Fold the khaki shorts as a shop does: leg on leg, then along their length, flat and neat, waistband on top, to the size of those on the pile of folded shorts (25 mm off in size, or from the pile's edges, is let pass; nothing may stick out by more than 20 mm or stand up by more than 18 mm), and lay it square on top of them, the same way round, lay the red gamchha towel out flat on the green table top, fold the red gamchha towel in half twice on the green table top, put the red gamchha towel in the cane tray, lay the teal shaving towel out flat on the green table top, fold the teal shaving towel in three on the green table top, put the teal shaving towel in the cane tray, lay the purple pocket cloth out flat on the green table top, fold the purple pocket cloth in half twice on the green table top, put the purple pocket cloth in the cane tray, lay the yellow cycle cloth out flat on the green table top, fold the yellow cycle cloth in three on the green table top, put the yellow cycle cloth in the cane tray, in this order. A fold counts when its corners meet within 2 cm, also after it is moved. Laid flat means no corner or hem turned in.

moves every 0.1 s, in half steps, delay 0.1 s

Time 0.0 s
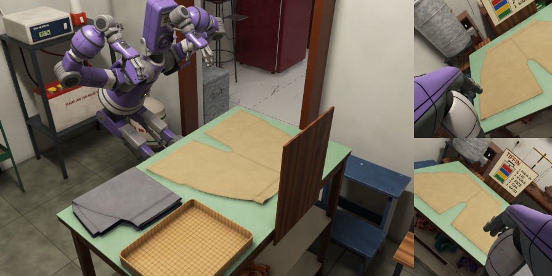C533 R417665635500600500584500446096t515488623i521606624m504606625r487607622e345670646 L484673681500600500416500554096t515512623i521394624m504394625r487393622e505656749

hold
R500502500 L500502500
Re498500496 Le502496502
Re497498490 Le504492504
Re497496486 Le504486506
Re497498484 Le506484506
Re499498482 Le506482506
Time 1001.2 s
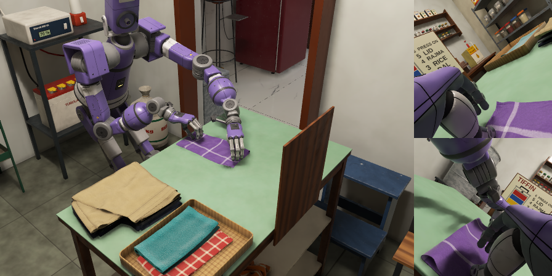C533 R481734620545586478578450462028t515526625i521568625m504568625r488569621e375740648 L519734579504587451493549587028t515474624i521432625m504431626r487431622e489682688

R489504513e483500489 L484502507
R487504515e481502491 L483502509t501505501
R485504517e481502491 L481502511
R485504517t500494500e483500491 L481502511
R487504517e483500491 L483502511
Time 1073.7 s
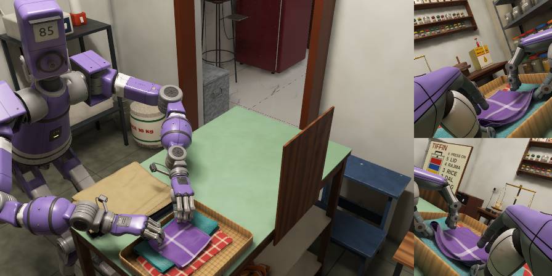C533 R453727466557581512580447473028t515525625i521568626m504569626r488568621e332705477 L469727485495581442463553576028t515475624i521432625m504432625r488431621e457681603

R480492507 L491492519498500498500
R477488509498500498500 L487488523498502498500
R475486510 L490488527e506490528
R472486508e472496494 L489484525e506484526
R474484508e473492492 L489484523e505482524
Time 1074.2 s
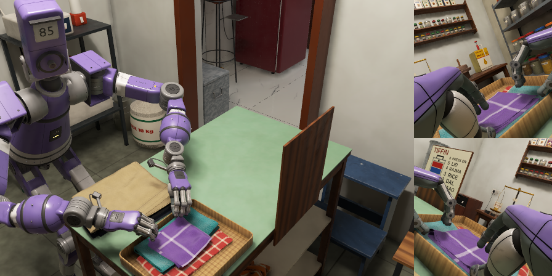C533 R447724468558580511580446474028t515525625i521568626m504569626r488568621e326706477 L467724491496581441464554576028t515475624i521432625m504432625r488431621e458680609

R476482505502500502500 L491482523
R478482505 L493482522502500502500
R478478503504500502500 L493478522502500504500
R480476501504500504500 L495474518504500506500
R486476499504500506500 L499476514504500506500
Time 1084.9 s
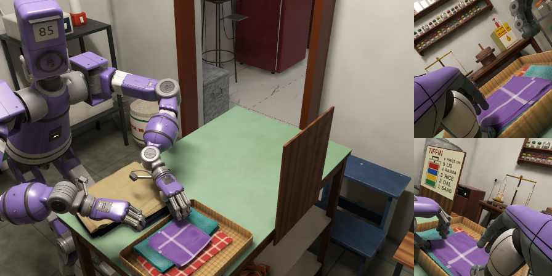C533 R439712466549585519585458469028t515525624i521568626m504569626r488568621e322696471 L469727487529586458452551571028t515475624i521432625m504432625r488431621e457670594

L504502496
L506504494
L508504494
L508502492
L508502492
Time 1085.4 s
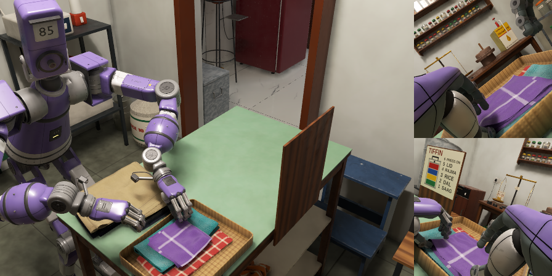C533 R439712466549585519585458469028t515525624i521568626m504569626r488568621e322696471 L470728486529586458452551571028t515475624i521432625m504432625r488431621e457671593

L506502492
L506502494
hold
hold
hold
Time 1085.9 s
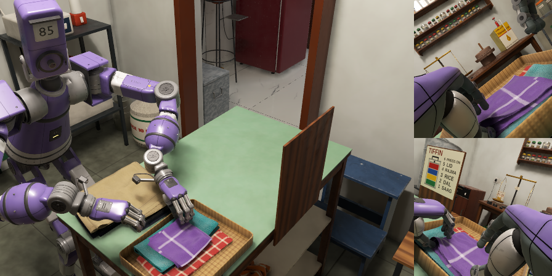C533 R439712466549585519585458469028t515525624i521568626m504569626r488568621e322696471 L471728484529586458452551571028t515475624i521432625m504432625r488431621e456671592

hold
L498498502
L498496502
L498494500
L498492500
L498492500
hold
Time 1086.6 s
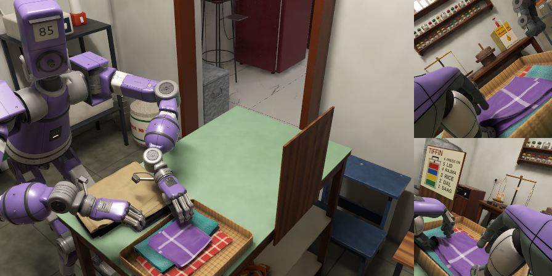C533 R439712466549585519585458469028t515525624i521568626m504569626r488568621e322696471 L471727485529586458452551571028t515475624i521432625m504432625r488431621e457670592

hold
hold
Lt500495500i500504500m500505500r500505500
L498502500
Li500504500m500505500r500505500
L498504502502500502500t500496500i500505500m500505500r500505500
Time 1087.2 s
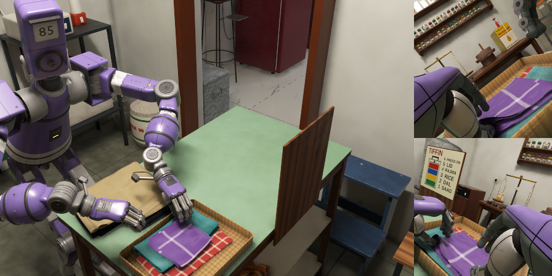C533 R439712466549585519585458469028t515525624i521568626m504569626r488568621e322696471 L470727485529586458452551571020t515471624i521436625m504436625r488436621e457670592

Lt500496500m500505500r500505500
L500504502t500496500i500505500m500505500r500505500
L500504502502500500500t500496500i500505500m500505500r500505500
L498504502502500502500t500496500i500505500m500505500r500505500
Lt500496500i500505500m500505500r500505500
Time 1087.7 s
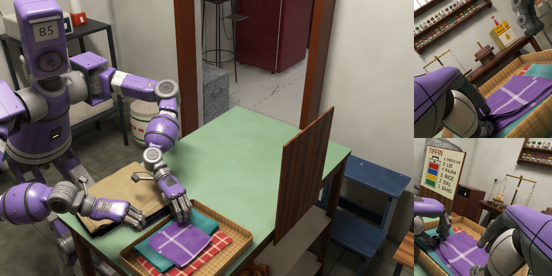C533 R439712466549585519585458469028t515525624i521568626m504569626r488568621e322696471 L470728485528587459451549572007t515465624i521443625m504444625r488444622e457670592

L498502502t500495500i500505500m500505500r500505500
L498502502502500500500t500495500i500505500m500505500r500505500
L498502504t500495500i500506500m500506500r500505500
L498502502t500495500i500506499m500506500r500505500
L498502504t500493499i500506498e502496502
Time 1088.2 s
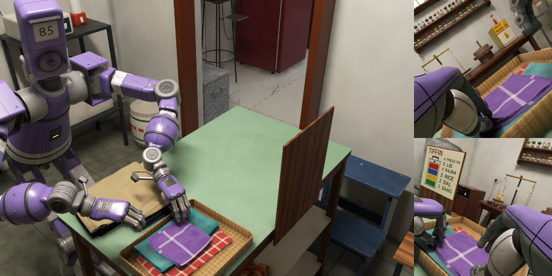C533 R439712466549585519585458469028t515525624i521568626m504569626r488568621e322696471 L470728486528587460451549572000t515462625i521448626m504450627r488451622e457670592

Re500494496 L498502504t500494499i500503499m500502499e500494500
L498502504t501482494i499510496m500506496
Lt503470487i498518493m501510494
Lt505462479i497523489m501513492
Lt505463480
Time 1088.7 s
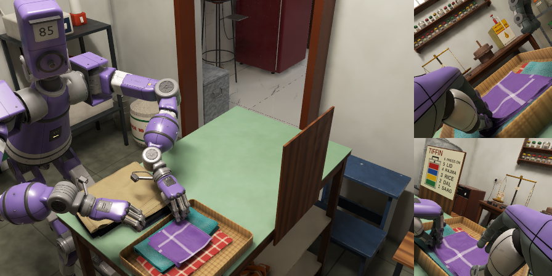C533 R439712466549585519585458469028t515525624i521568626m504569626r488568621e322695471 L469729487528587460451549572000t514460625i519448626m505451626r488453622e457669593

Li500523489
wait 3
L502500502
L502500504
L502500506
L502500506
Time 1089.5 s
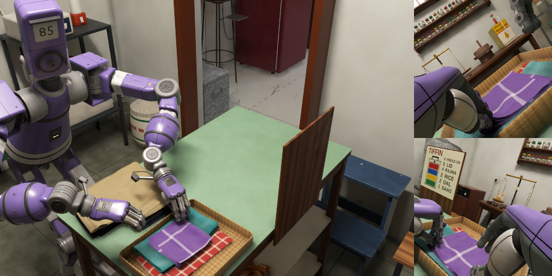C533 R439712466549585519585458469028t515525624i521568626m504569626r488568621e322695471 L470729487528587460451549572000t515459625i521449626m506451626r488453622e457669593

hold
L502500502
hold
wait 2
L502498500t504468484i498520491m499510494r500498500
L502496498498500500500t502486493i499503498m499499497r500492500
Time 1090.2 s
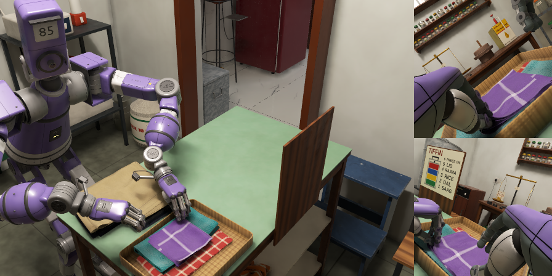C533 R439712466549585519585458469028t515525624i521568626m504569626r488568621e322695471 L470728488528587460451549572000t515459625i521448626m506451626r488453622e457669594

L502496498t500508499i500489500m498486500r499479502
L502498498t500516500i500485500m499483500r500485500
L502496496498500498500t500519501i500481500m499482500
L502496496t500513500i500490499m500491499r500494499
L502498496t500504500i500497499m500497500
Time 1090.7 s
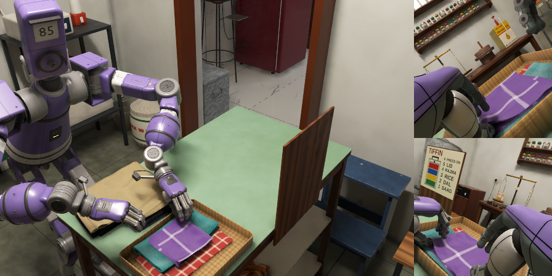C533 R439712466549585519585458469028t515525624i521568626m504569626r488568621e322695471 L471727487528587459451550572030t515475624i521430626m504431625r487435622e457670594

L502496496r500496500
L502494496498500498500
L502496496i500501500
hold
L500498500
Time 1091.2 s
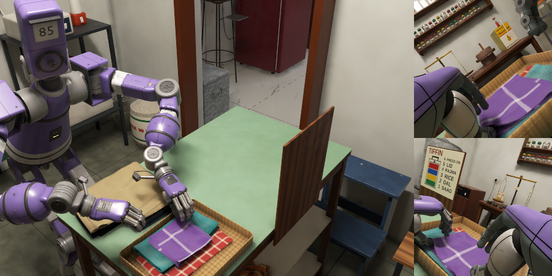C533 R439712466549585519585458469028t515525624i521568626m504569626r488568621e322695471 L471727486529586458452551571029t515475624i521432625m504431626r487431622e457670593

hold
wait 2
L494498504
L490496509
L489488513
L489482515
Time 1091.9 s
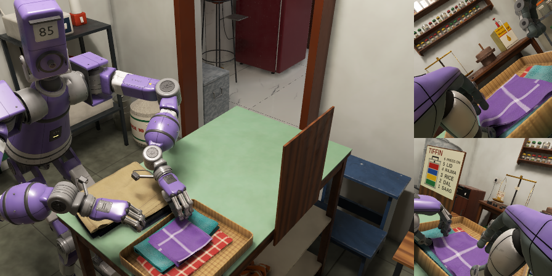C533 R439712466549585519585458469028t515525624i521568626m504569626r488568621e322695471 L470726487529586458452551571029t515475624i521432625m504431626r487431622e457669595

L491476515498504504500
L493474516497508510500e508476528
L497474518497512514500
L497476518495514518500
L497476518495516520500
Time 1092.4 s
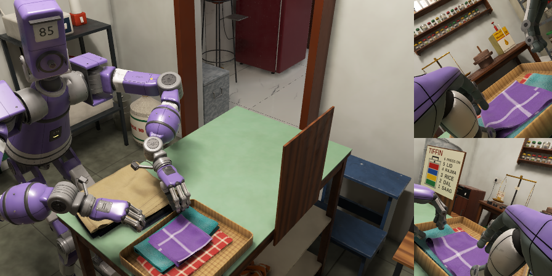C533 R439712466549585519585458469028t515525624i521568626m504569626r488568621e322695471 L468720492520587454453549573029t515475624i521432625m504431626r487431622e459664603

L497476518495516520500
L499474518497516520500
L499474516499516520500
L501472514499516520500
L499472514499516520500
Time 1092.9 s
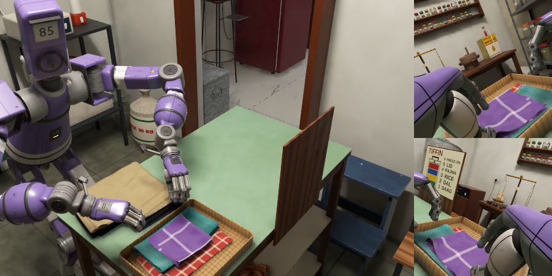C533 R439712466549585519585458469028t515525624i521568626m504569626r488568621e322695471 L466713496497587451455543578029t515475624i521432625m504431626r487431622e460657610

L499478510499512514500
L500484506499508510500
L500492504500506506500
hold
hold
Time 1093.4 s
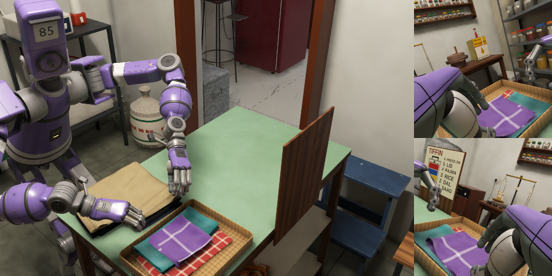C533 R439712466549585519585458469028t515525624i521568626m504569626r488568621e322695471 L466709498484586451458539582029t515475624i521432625m504431626r487431622e459650611

hold
B497502500
B490506500
B478512499
B466518499
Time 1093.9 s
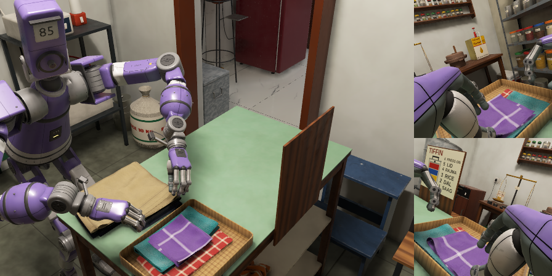C533 R439712468549585520585458468028t515525624i521568626m504569626r488568621e321695475 L465709500484586452458538582029t515475624i521432625m504431626r487431622e458650615

B456524498
B450528498
B444531498
B442531499
B441532498
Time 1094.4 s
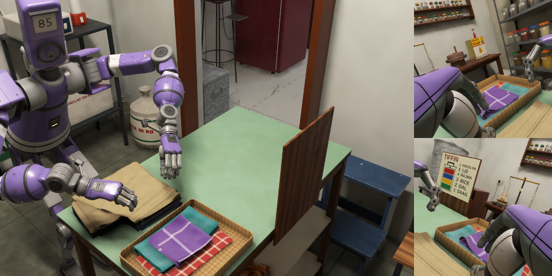C533 R428712494549585519585458468028t515525624i521568626m504569626r488568621e309695503 L455709526484586451458539582029t515475624i521432625m504431626r487431622e447650642

B445530498
B451527498
B457523499
B467518499
B478511499
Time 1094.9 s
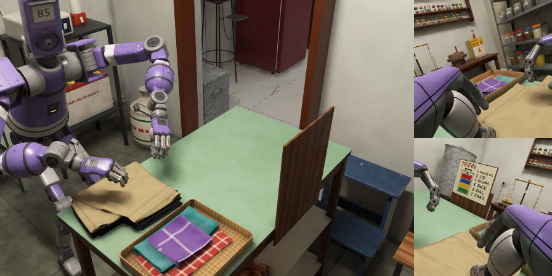C533 R417712521549585518585458468028t515525624i521568626m504569626r488568621e299695529 L444709553484586451459539582029t515475624i521432625m504431626r487431622e438650667

B491505500
hold
hold
hold
hold
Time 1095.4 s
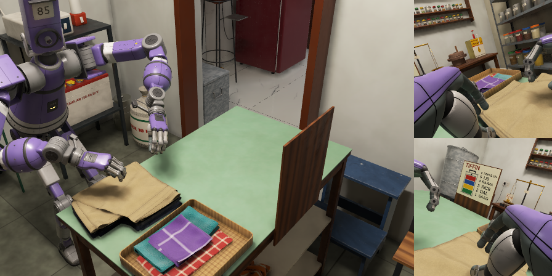C533 R416712525549585519585458467028t515525624i521568626m504569626r488568621e298695531 L442709557484586452459539582029t515475624i521432625m504431626r487431622e437650670

hold
hold
R488500509498504500500 L491500517500500498500
R473500522496508502500 L480500535500500494500
R454500537494514502500 L467502558502498492500
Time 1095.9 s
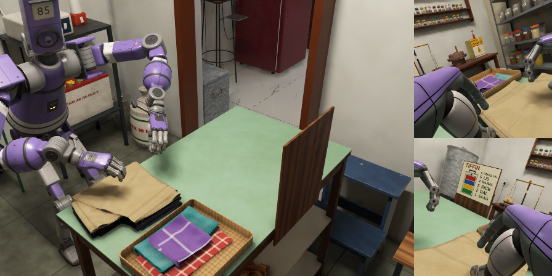C533 R414712526549585517584458466028t515525624i521568626m504569626r488568621e295696532 L441709559485586451459539582029t515475624i521432625m504431626r487431622e437652674

R444500543492516502500 L460500567501498490500
R440500542492518502500 L454502567501498490500
R442500540490518505500 L452504563501498488500
R442502538490520505500 L449506555501498488500e493514555
R442504536490520505500 L449510549501500488500e493514543
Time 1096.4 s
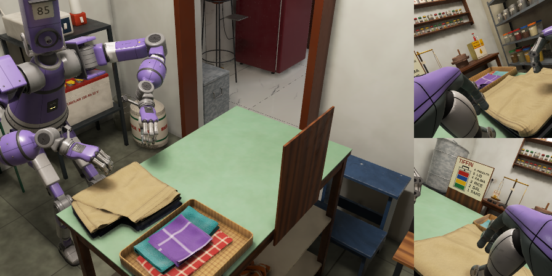C533 R400712536549587503580457457028t515525624i521568626m504569626r488568621e283700535 L430709575494587452461543582029t515475624i521432625m504431626r487431622e436657691

R444516529490520505500 L446520541501500490500e494524526
R444530527490522505500 L442532538501498488500e497532518
R441548526490524505500 L438548532501498488500e500540502
R443562521488524505500 L439560524501498488500e503546484
R449568515488522505500 L445566513501498488500
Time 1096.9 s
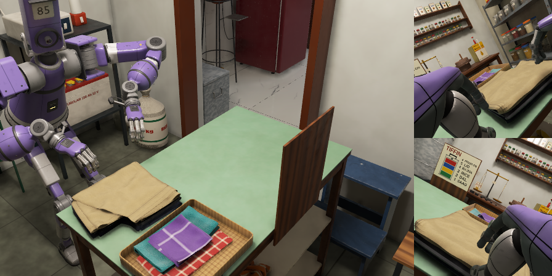C533 R384719543545588486571455446028t515525624i521568626m504569626r488569621e274705541 L416717586505588452465546581029t515475624i521432625m504431626r487431622e436665693

R457570513488522505500 L454568505501498488500
R462568508490520505500 L462568496501500490500
R468564506492516502500 L469566490500500494500e499550456
R472564502494514502500 L473568486500500496500e497548454
R474566502494512502500 L473572484500500494500e493554452
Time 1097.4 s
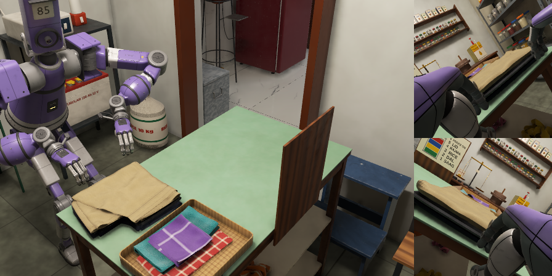C533 R374736545538588471562452438028t515525624i521568626m504569626r488569621e268714550 L406734586512587452468549581029t515475624i521432625m504431626r487431622e436679683

R478568499494514502500e488520527 L473576480502498494500e487558451
R480566497494512502500 L475572479502498494500e485556453
R486554497494510502500 L479560481e484546463
R492542498496508502500 L483548487500500498500e486536473
R498520498 L491524490500500498500
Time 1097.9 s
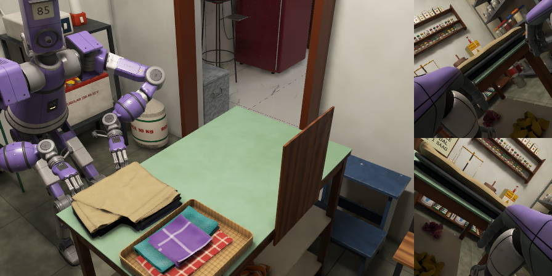C533 R369752544533587463557450434028t515525624i521568626m504569626r488569621e266718557 L400752581517587453469550581029t515475624i521432625m504431626r487431622e432692673

L498510496
R500500500
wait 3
R500500498
hold
L500500498
hold
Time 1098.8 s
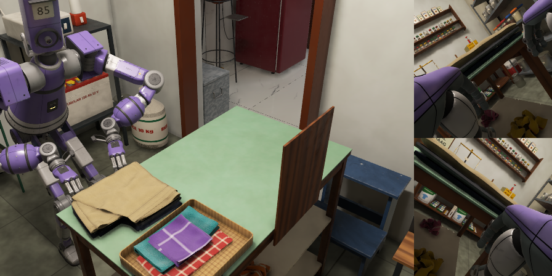C533 R369754544533587462556450434028t515525624i521568626m504568626r488569621e266719557 L399754580517587453470550581029t515475624i521432625m504431626r487431622e432693672

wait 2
R500502500 L500502500e496510508
R500510500e493522520 L500510500e490536529
R500522500e490542537 L500522502e481564543
R498532500e488554541 L500532504e477578545
R498542500e492560539 L498542502e474584542
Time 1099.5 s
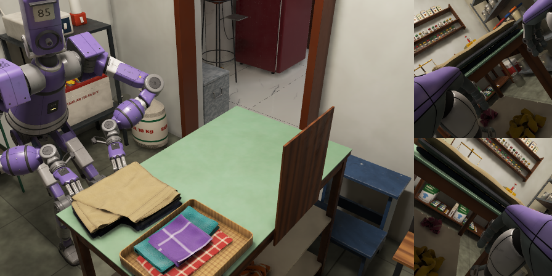C533 R368758544532587462556450434028t515525624i521568626m504569626r488569621e264725562 L399758580517587453470550581029t515475624i521432625m504431626r487431622e429704678

R500550500e493564543 L500552500500500500500e472588536
R500556500e495562542 L502556500e470586532
R500552500500500502500e496558536 L500552500e475576526
R500544500e498552528 L500544500e481568519
R500540500e499550524 L500540500e483562517
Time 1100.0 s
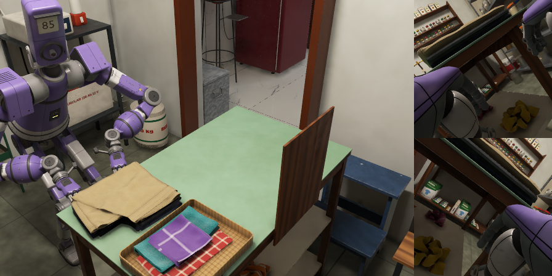C533 R368771544532587463557451434028t515525624i521568626m504568626r488569621e263741572 L399771580517587454470549581029t515475624i521432625m504431626r487431622e423724685

R500544500e498550526 L500544500e483564515
R500542500e499550524 L500542500e485562513
R500542500e499550522 L500542500e485562513
R500544500e499550524 L500544500e485562513
R500544500e501550524 L500544500e485562511
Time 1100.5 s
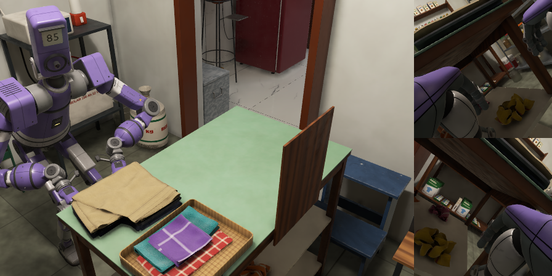C533 R368782544532587463557451434028t515525624i521568626m504568626r488569621e263753578 L399782580517587453470550581029t515475624i521432625m504431626r487431622e418741689

R502544500e501550524 L500546500e485562511
R500540500e501548522 L500542500500500500500e487558509
R500542500e501548522 L500542500e485560509
R500542500e501550524 L500542500e485562509
R500544500e504550526 L500544500e481564509
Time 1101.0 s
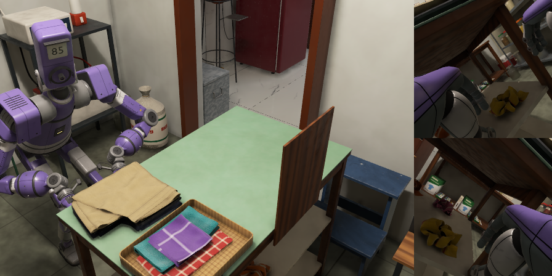C533 R368793544532587463557451434028t515525624i521568626m504569626r488569621e263766584 L399793580517587453470550581029t515475624i521432625m504431626r487431622e415756691

R500546500e504552530 L500546500e479566509
R502542500e506550528 L500542498e480564507
R500542500e506550530 L500542500e478564507
R500540500e506550532 L500540500e477566509
R500534500e508548534 L500534500e475564510
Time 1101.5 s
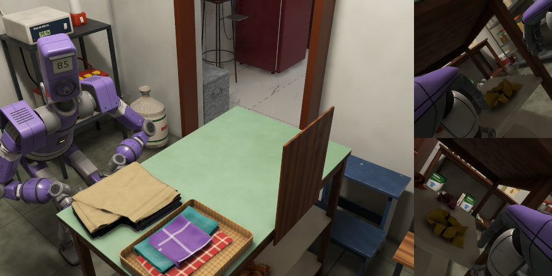C533 R368805544532587463557451434028t515525624i521568626m504568626r488569621e265779591 L399805580517587453470549581029t515475624i521432625m504431626r487431622e409773694

R500528500500500498500e508548532 L500528500e474562508
R500520500e508536534 L500520500e470552508
Re510520533 Le468532508
hold
hold
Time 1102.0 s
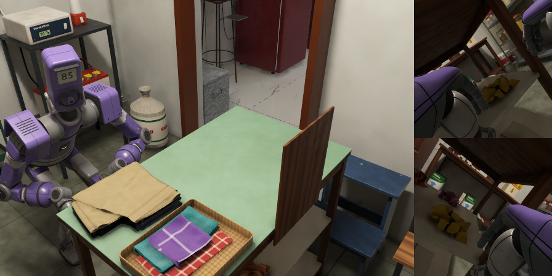C533 R369808544533587462556450434028t515525624i521568626m504568626r488569621e267787599 L399808580517587453470550581029t515475624i521432625m504431626r487431622e403784696

hold
L500502500
R500502500498500500500t500499500i500502500m500502500r500502500
R506504492496498500500t500493500i500507500m500507500r500508500 L502502498498502498500
R511506483494496502500t500488500i500513500m500512500r500512500 L506504496
R518510471490492503500t500483500i500516500m500516500r500516500 L510506491496504498500
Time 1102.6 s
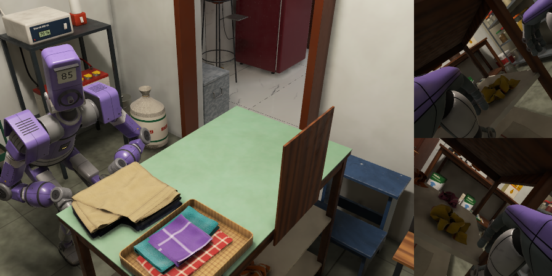C533 R369809543533586461557449435036t515522624i521572626m504573626r488573621e267787598 L400809579517586452471551581029t515475624i521432625m504431626r487431622e403783696

R528512462484490503500t500482500i500518500m500518500r500516500 L513508489496506500500
R532516458482488505500t500481500i500518500m500518500r500517500 L515508485494508498500
R532518458482488505500t500486500i500514500m500514500r500513500 L517510485494508498500
R532520460484488503500r500509500 L515508483494510498500
R534520462486490503500 L515510483494510498500
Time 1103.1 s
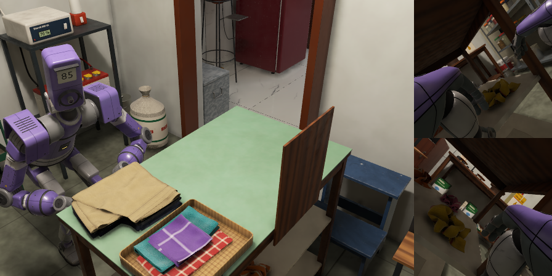C533 R376812532533582453564444448087t514496624i521599626m504598626r488597622e272790588 L403811576515584448476554580029t515475624i521432625m504431626r487431622e406782695

R536522462492492502500 L515512481494508498500
R536522462 L515510479494508498500
R536524464 L515510479494508498500
R536526466e541510476 L515512479494508498500
R534530466e539510478 L517514477494508498500
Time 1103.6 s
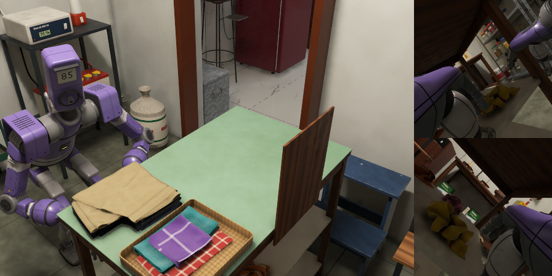C533 R385818523535580450567442454090t514494624i521600626m504599626r488600622e282792580 L407813571512581442483559579029t515475624i521432625m504431626r487431622e408783691

R532530466e539508484 L517514475494508500500
R532534468e541508490 L516516471494510500500
R530534470e542508492 L516514469494510498500
R523532477e534506496 L514514473496508498500
R515524481e526504496 L511510479496504498500
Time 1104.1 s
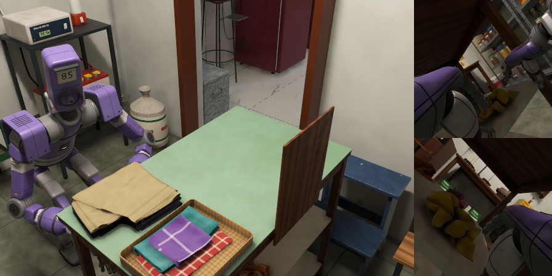C533 R394827514535580450567442454090t514495624i521600626m504599626r488600622e292794577 L411817563508577437490563577029t515475624i521432625m504431626r487431622e410783685

R509514489e516502499 L507504488
Re506502500 L502504496
hold
hold
R500504498
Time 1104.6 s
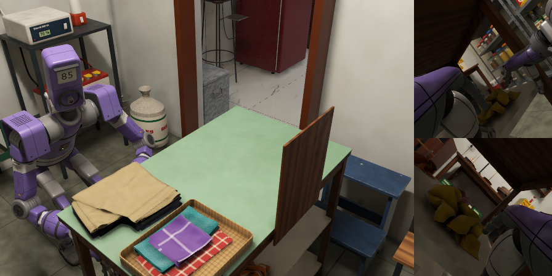C533 R395829512535580450567442454090t514495624i521600626m504599626r488600622e294795577 L412818561508576436491564576029t515475624i521432625m504431626r487431622e410784684

R500508496
R500512494
R500516494
R502518494
R502518496
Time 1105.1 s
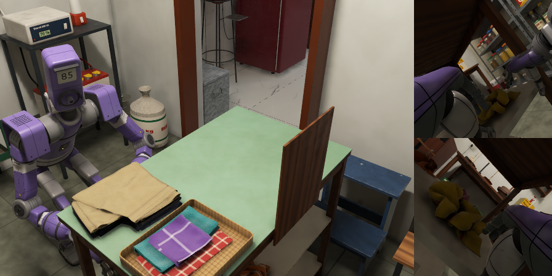C533 R395832511535580450567442454090t514495624i521600626m504599626r488600622e296795578 L412818561508576436491564576029t515475624i521432625m504431626r487431622e410784684

R500518496
R500520498
R500520498
R500518500
R500518500
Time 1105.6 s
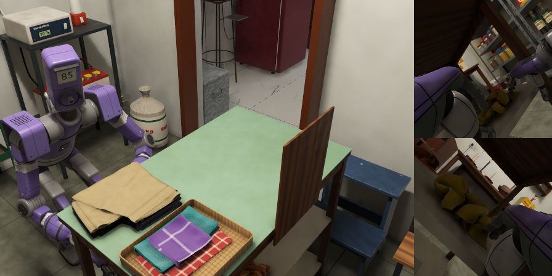C533 R395837510535580450567442454090t514495624i521600626m504599626r488600622e299796581 L412818561508577436491564576029t515475624i521432625m504431626r487431622e410784684

R500518502
R498516502
R498512502
Ri500499500
Ri500497500
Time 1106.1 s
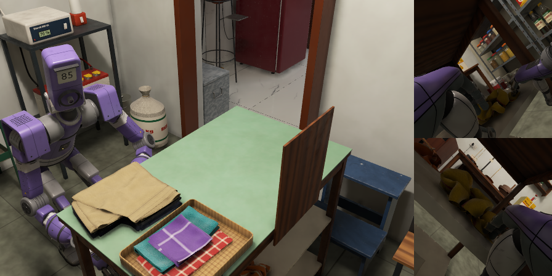C533 R395840511535579450567442454091t514495624i521602625m504599626r488600622e301797584 L412818561508576436491564576029t515475624i521432625m504431626r487431622e410784684

hold
Ri501496500m500500499
Ri501495501
R498504502
R496504504i500494502
R490504509
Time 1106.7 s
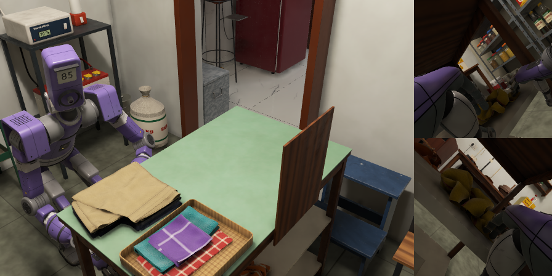C533 R395840511535579450567442454091t514495624i521602624m504600625r488600622e301797584 L412818561508576436491564576029t515475624i521432625m504431626r487431622e410784684

R487502511i500493502
R485504513
R487504515i500493501
R487504515
R487504515i501493501
